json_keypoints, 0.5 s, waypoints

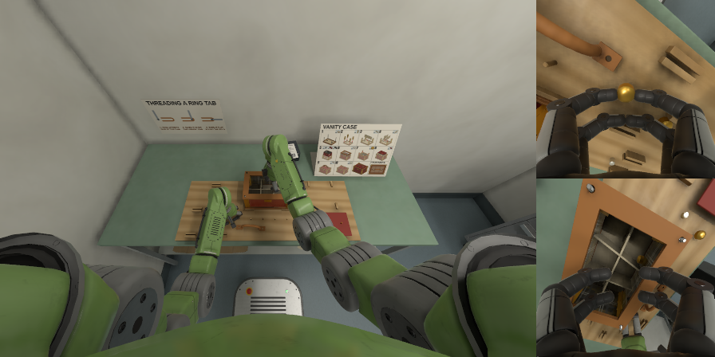R 552 -22 160, -1 1 -100, -89 -45 0, 33, tips 19 -24 131, 18 24 131, -18 24 130, -18 -24 131. L 433 192 25, 6 3 -100, -50 86 0, 17, tips 18 16 130, 18 -17 130, -18 -7 127, -18 7 126. Base. Head 0 56. Camera 104 1 875, 56 0 -83, 0 -100 0
{"right": {"points": [553.0, -23.4, 279.8, 575.5, -10.3, 159.7, 528.3, -34.1, 159.9], "thumb": [18.5, -24.5, 130.5], "index": [18.4, 24.4, 130.9], "middle": [-18.4, 24.3, 130.5], "ring": [-18.4, -24.2, 130.8]}, "left": {"points": [425.6, 188.2, 144.3, 423.5, 208.1, 24.6, 442.2, 176.2, 24.6], "thumb": [18.5, 16.4, 129.7], "index": [18.4, -16.6, 130.2], "middle": [-18.4, -6.8, 126.6], "ring": [-18.4, 7.3, 125.9]}, "base": [0.0, 0.0, 0.000], "head": [0.001, 0.978]}

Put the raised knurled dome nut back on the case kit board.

{"right": {"points": [570.3, 2.9, 285.3, 596.3, 2.2, 165.2, 543.0, 2.4, 165.4], "thumb": [18.5, -24.4, 130.5], "index": [18.4, 24.1, 130.7], "middle": [-18.4, 24.2, 130.3], "ring": [-18.4, -24.3, 130.7]}, "left": {"points": [424.5, 188.1, 141.8, 426.7, 201.6, 22.1, 437.8, 182.4, 22.2], "thumb": [18.4, 9.8, 126.1], "index": [18.4, -6.1, 124.9], "middle": [-18.4, -5.9, 126.3], "ring": [-18.4, 6.4, 125.5]}, "base": [-0.1, 0.0, 0.000], "head": [0.003, 0.978]}
